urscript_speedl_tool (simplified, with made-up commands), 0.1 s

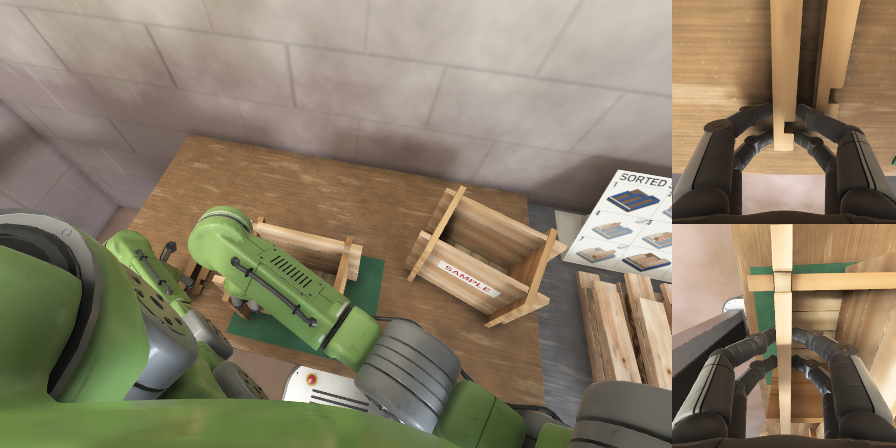R -165 652 204, 0 100 0, 24 0 97, 12, tips 18 -14 146, 18 15 147, -18 14 147, -18 -14 147. L -437 835 264, 0 100 0, 97 0 -23, 23, tips 18 19 147, 18 -20 147, -18 -19 147, -18 20 146. Base. Head 13 60. Camera 849, 0 87 50, 100 0 0

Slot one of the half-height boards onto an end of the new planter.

right: speedl(in_tool([0.000, 0.000, -0.042, 0.00, 0.00, 0.00]), a=5)
right: rq_move(227)
right: set_thumb([0.000, -0.012, 0.001])
right: set_index([0.000, 0.021, 0.004])
right: set_middle([0.000, 0.021, 0.004])
right: set_ring([0.000, 0.000, 0.000])
left: speedl(in_tool([0.000, 0.000, 0.000, 0.00, 0.00, 0.00]), a=5)
left: rq_move(240)
left: set_thumb([0.005, 0.012, -0.003])
left: set_index([0.000, 0.000, 0.000])
left: set_middle([0.000, 0.000, 0.000])
left: set_ring([0.000, 0.000, 0.000])
set_base([0.000, 0.000, 0.00])
set_head([0.00, 0.00])
